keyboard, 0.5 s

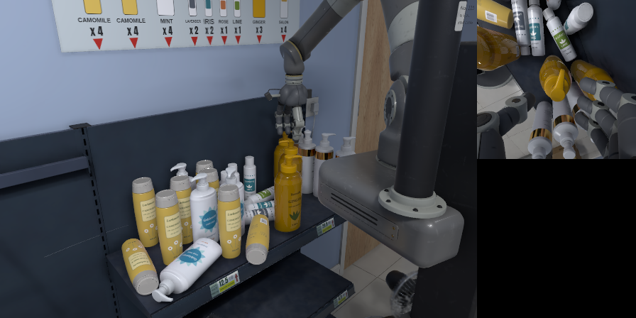R 183 318 1175, -1 100 5, -18 -5 98, 63, tips 0 -44 176, 30 42 178, 0 42 178, -30 42 178. Base. Camera 601, -1 33 94, 100 3 0

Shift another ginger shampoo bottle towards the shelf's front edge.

> f39 w2 e1 x11 thumb 0 8 0 index 0 -8 0 middle 0 -9 0 ring 0 -9 0
